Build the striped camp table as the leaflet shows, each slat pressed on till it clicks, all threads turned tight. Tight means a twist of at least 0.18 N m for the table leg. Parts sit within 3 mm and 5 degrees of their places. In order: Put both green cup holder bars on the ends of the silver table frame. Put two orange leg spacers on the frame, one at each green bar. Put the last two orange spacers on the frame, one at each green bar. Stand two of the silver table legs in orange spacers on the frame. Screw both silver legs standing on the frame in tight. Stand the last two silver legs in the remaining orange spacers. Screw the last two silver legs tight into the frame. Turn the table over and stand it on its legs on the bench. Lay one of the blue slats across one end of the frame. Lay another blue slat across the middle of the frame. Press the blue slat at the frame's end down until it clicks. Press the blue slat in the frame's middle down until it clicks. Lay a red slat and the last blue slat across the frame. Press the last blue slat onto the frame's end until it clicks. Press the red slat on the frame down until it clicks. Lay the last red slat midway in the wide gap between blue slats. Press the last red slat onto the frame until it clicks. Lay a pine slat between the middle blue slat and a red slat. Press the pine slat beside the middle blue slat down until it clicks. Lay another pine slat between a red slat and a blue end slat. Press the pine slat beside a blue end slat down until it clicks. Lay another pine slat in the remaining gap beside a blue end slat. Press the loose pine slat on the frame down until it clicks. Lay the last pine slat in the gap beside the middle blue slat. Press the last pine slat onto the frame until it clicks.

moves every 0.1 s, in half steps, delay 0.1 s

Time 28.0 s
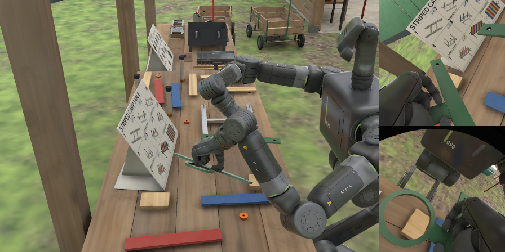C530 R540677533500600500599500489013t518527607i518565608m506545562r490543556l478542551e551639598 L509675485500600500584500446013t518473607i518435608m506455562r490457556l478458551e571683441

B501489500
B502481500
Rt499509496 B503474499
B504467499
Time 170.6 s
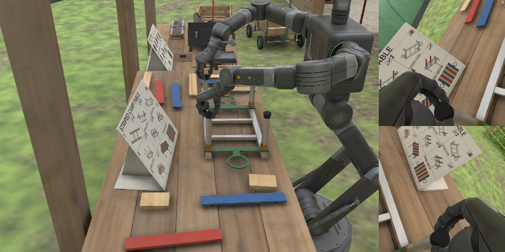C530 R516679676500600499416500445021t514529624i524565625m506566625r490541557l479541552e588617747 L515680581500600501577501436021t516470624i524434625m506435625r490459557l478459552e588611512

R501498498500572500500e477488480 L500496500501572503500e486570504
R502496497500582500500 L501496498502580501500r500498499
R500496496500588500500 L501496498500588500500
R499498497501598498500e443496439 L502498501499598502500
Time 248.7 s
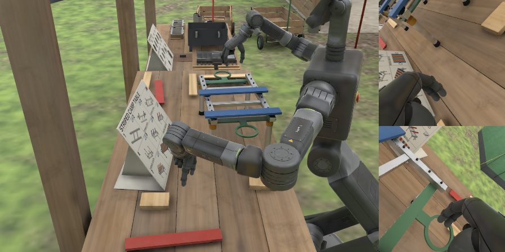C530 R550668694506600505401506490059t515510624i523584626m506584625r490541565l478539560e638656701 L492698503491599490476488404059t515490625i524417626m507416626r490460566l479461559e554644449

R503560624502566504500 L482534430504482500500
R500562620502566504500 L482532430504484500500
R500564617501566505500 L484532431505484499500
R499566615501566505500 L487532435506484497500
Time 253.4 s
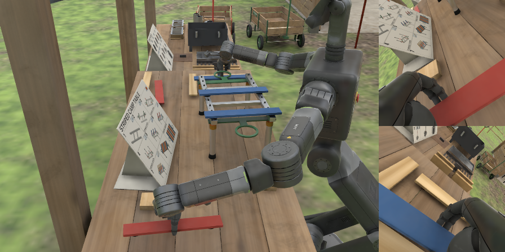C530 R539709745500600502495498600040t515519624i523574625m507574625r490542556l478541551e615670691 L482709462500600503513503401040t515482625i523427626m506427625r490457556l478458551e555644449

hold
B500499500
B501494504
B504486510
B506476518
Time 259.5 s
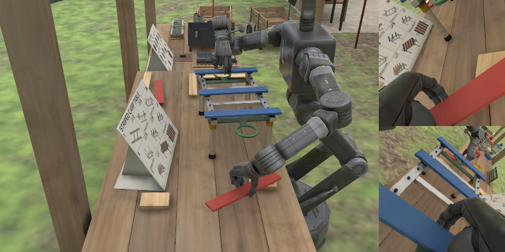C530 R539672677500600498509498400040t515519624i523574625m507574625r490542556l478541551e557669760 L542709502499600502554503416040t515482624i524427625m507427625r490457556l478458551e613644522

R495504504
R497506505498500499500
R500506504
R501506503
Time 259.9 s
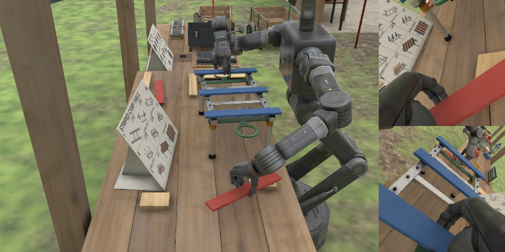C530 R539673678500600497508497400040t515519624i523574625m507574625r490542556l478541551e558670760 L542709502499600502554503416040t515482624i524427625m507427625r490457556l478458551e613644522

R502506501
hold
hold
hold
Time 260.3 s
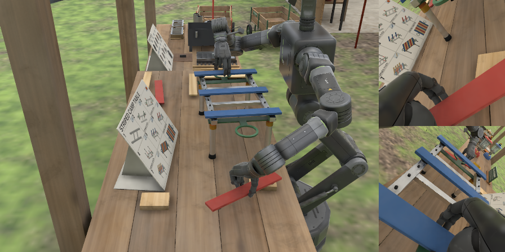C530 R539674677500600497508497400040t515519624i523574625m507574625r490542556l478541551e559671760 L542709502499600502554503416040t515482624i524427625m507427625r490457556l478458551e613644522

R501502503t500508499i500496499m499495499
R501506503t499500500i500499500m500499500
Rt500499500i500501500m500501500
Rt500499500i500502500m500502500
Rt500499500i500503500m500502500
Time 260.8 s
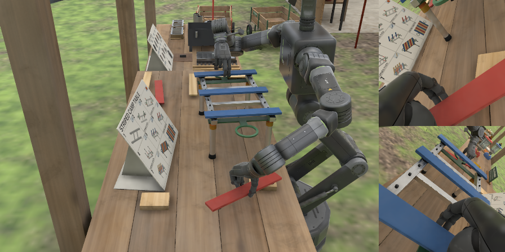C530 R539675677500600497508497400043t515517625i523575626m506575626r490542556l478541551e559671761 L542709502499600502554503416040t515482624i524427625m507427625r490457556l478458551e613644522

Rt500498500i500503500m500503500
R501484503502500501500t500493500i500507500m500507500r500500503l500499502
R500470507r500499504l501498505 Lt502482496
R499468522511498501500r500498508
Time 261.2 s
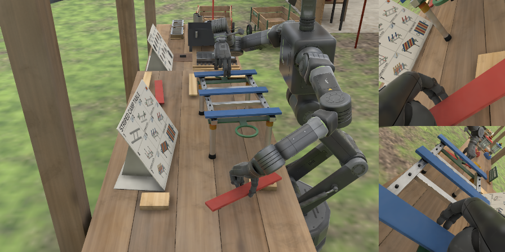C530 R539674678500600498508498400050t515515625i523580626m506580626r490542557l478541552e559671760 L542709502499600502554503416040t515482624i524427625m507427625r490457556l478458551e613644522

R498476540518500501500i500501500
R498488540518500501500l500500502
R499498530513500501500r500500502l500500502
R500502516r500500502
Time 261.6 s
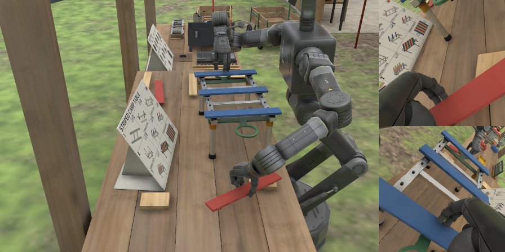C530 R538669684499600508509508401058t515510625i523583626m506583626r490540564l479539557e557665762 L542709502499600502554503416040t515482624i524427625m507427625r490457556l478458551e613644522

Rl500500502
hold
Rl501500501
R501500503
R502510501
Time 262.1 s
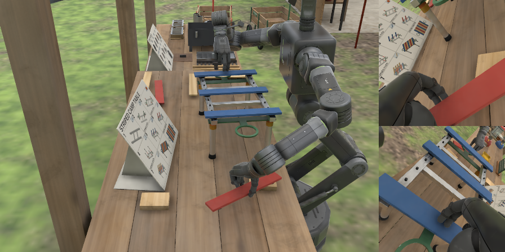C530 R538669686499599510509510401058t515510625i523584626m506583626r490540566l478539559e557664762 L542709502499600502554503416040t515482624i524427625m507427625r490457556l478458551e613644522

R502522501
R501528503
R501532505
R501532505
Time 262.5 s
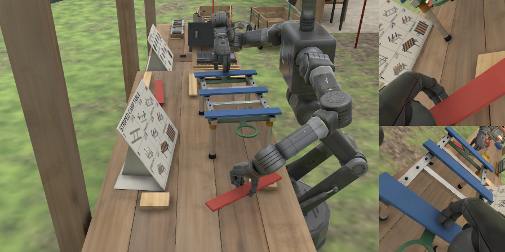C530 R538671686499600509509509401057t515510625i523583625m506582625r490540566l479539559e558666763 L542709502498600502554503416040t515482624i524427625m507427625r490457556l478458551e613644522

hold
Ri501503501m500503501
R499526506m500504501
R499514506i501504501m500505501
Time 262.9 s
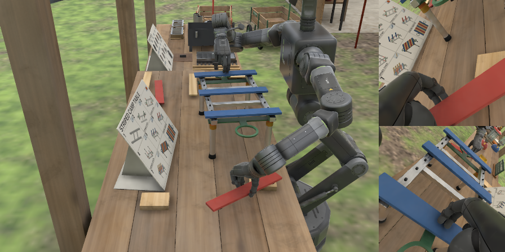C530 R538672685499600506508506401056t515510625i523581625m506581625r490540566l479539559e559667764 L542709502498600502554503416040t515482624i524427625m507427625r490457556l478458551e613644522

R499502506 L498488503
R500486504m501505501 L496462507500504500500
R501474503i501503501 L493432512500510500500
R501476503i500499500m500499500 L490400526500516500500
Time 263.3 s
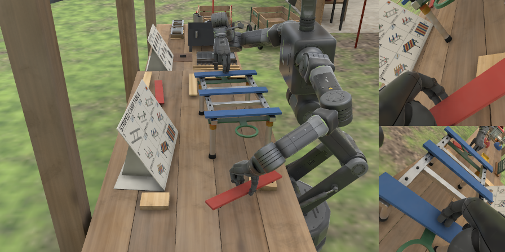C530 R538671686500600509509509401060t515510625i524585625m506585625r490540566l479539559e558665763 L541706503499600502553503415040t515482624i524427625m507427625r490457556l478458551e613642521

L483382541500518500500
L478382563501520498500
Rm500499500 L473396584501522498500
Rm500499500 L474412602501522498500
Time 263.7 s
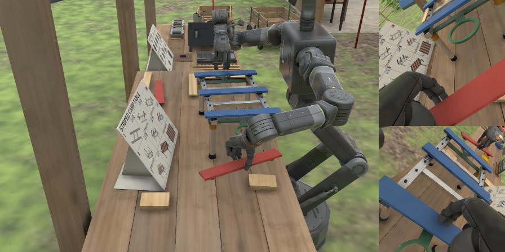C530 R538668686499599510509510401059t515510625i524584626m506584626r490540566l479539559e556663762 L538683511499600503542503409040t515482624i524427625m507427625r490457556l478458551e611643522

L476428618503520499500
L486446628503520499500
L494460635503522499500
L506474639503522499500
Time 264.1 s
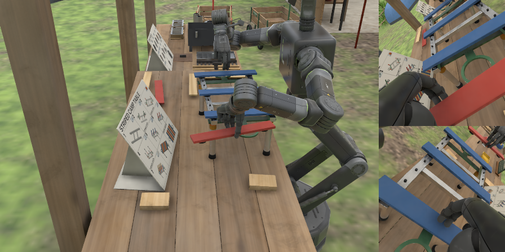C530 R538668686499599510509510401059t515510625i524584626m506584626r490540566l479539559e556663762 L533668535500600503527503404040t515482624i524427625m507427625r490457556l478458551e604650523

L513482639502520501500e480516507
L522488642502518501500
L530494641502514501500
L535500640
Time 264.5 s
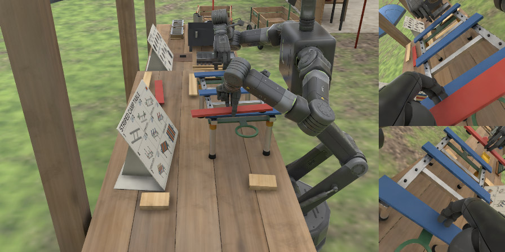C530 R538668686499599510509510401059t515510625i524584626m506584626r490540566l479539559e556663762 L535663565500600502512502401040t515482624i524427625m507427625r490457556l478458551e598654525

L537506636502502501500
L537522625
L533534604
L521532567501500498500
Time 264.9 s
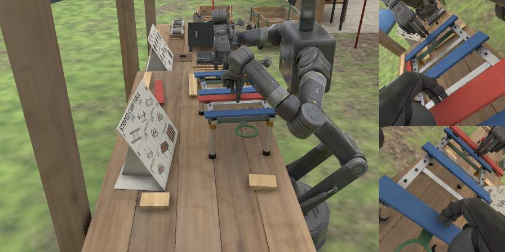C530 R538668686499599510509510401059t515510625i524584626m506584626r490540566l479539559e556663762 L542665593499600501508501400040t515482624i524427625m507427625r490457556l478458551e592659528

L511524534
L505514512
L503508506
L502502504502500501500
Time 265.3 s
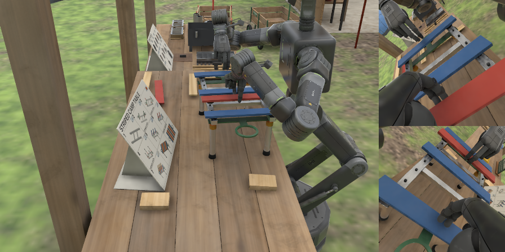C530 R538668686499599510509510401059t515510625i524584626m506584626r490540566l479539559e556663762 L545671602500600501508501400040t516482624i524427625m507427625r490457556l478458551e590662530

L501500503
hold
hold
R502498501
hold
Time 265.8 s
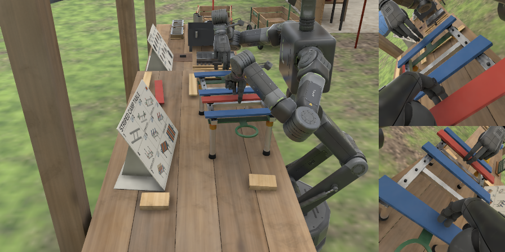C530 R538668686499599510509510401059t515510625i524584626m506584626r490540566l479539559e556663762 L545672603500600502508502400040t516482624i524427625m507427625r490457556l478458551e590662530

hold
L502498501
hold
L502498501
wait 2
L501502503502500501500
L499504502503500499500
L499506502
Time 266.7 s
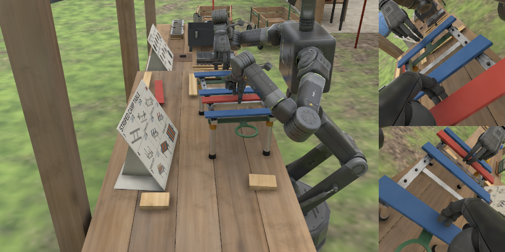C530 R538668686499599510509510401059t515510625i524584626m506584626r490540566l479539559e556663762 L545672603500600503508503400040t516482624i524427625m507427625r490457556l478458551e591663530

L502506501
L502506501
L502504501
hold
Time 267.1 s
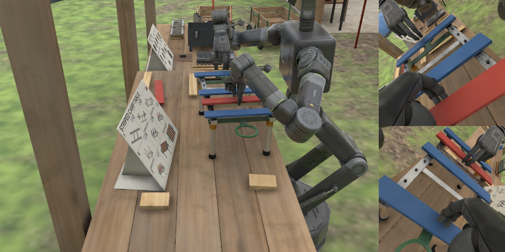C530 R538668686499599510509510401059t515510625i524584626m506584626r490540566l479539559e556663762 L545674603500600504508504400040t516482624i524427625m507427625r490457556l478458551e592663530

hold
hold
L501502503502502501500t501491499i499505499m500504499
L501506503t500501500i500501500m500501500
Li500499500m500499500
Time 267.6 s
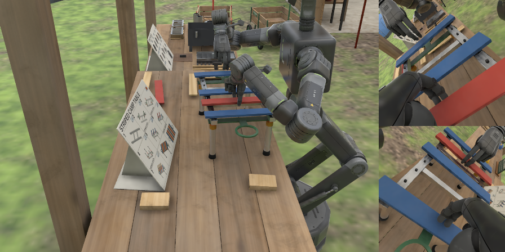C530 R538668686499599510509510401059t515510625i524584626m506584626r490540566l479539559e556663762 L545675603500600504507504400041t516482624i524427625m507427625r490457556l478458551e592663529

Lt500501500i500498500m500498500
Lt500501500i500498500m500497500
L502496501t500502500i500497500m500497500
L502482501t500507500i500492500m500492500r500502504l500501503
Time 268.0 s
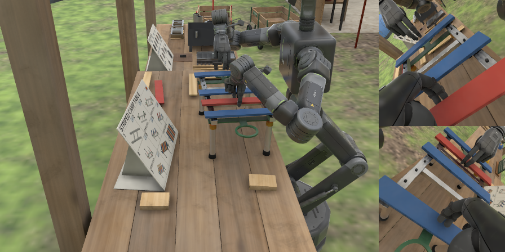C530 R538668686499599510509510401059t515510625i524584626m506584626r490540566l479539559e556663762 L545675603500600504508504400045t516484624i524424626m507424626r490457556l478458551e592664529

L502468497497500501500t499505500
L503468479488500500500r500502507l501502506
L506476462480500498500r500500504l501501503
L507488463480500498500m499500500r500500504l500500503
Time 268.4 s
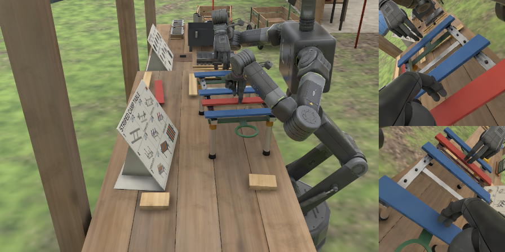C530 R538668686499599510509510401059t515510625i524584626m506584626r490540566l479539559e556663762 L545670599500600499508499400058t515490624i524417626m507417626r490459562l478460556e590662530

L506498473487500499500i499500500l500500502
L502502488493500500500r500500502
Lr500500502
L502498501498500499500l501500501
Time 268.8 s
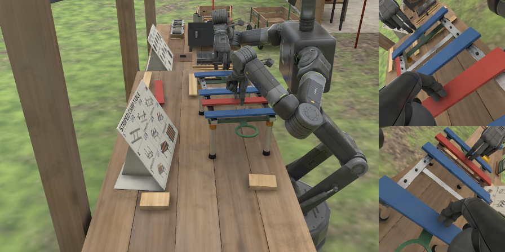C530 R538668686499599510509510401059t515510625i524584626m506584626r490540566l479539559e556663762 L546670594500600490508490401058t515490624i523417626m506417626r490459564l478460558e591659528

Lr500501501
hold
L501500503l500501501
L501510503
L501520503
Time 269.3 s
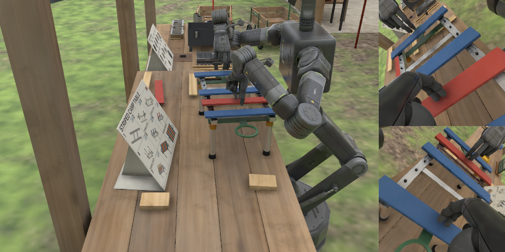C530 R538668686499599510509510401059t515510625i524584626m506584626r490540566l479539559e556663762 L546670594501599490508490401058t515490624i523417626m506417626r490460566l479460559e590659529

L501524503
L500530500
L499530497i500498500m500498500
L500528496i500496501m501496501
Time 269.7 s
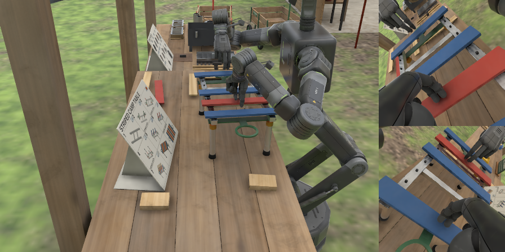C530 R539668686499599510509510401059t515510625i524584626m506584626r490540566l479539559e556663762 L546672595500600492508492401055t515490624i523420625m506420625r490460566l478461560e592659528

Lm501495501
L500524496i501495502m501494502
L500514496i501494502
R495494501500504500500 L499500497491500499500m500493502
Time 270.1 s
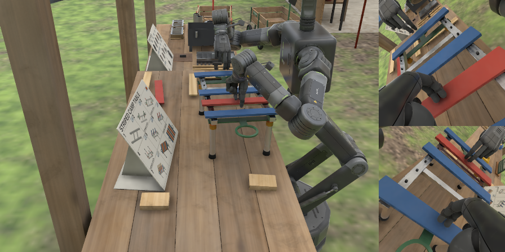C530 R539668686499599510509510401059t515510625i524584626m506584626r490540566l479539559e556663762 L546672595500600494508494401055t515490624i524419624m506420624r490460566l478461560e593659528

R477486512499514502500 L500486500i500494501m500494501
R455484527498528503500 L501474503
R428500546496540502500 L502476504i500501499m500501499
R405522561496550502500 L502488504i500503499m500503499
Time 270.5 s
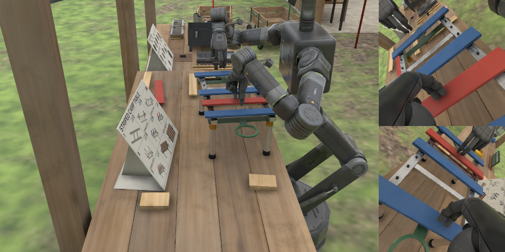C530 R533666689499600510498510401059t515510625i524584626m506584626r490540566l479539559e557662764 L546669594501600491508491401062t515490624i524413626m506413626r490460566l478461560e590659529

R395546567496554502500 Li500503499m500503499
R396560565497552505500 Lm500502500
R396570565497552505500
R398574561497550505500
